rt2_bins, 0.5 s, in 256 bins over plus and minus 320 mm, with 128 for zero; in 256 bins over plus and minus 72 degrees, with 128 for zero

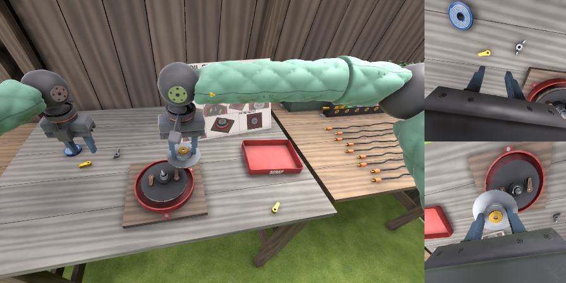R 676 152 152, 0 0 -100, 0 100 0, 48. L 773 456 101, 0 -1 -100, -9 -100 1, 44. Base. Camera 301 168 560, 69 -18 -70, -20 -98 6

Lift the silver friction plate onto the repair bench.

0 143 88 103 128 128 128 165 128 128 128 128 128 128 153 128 128 128
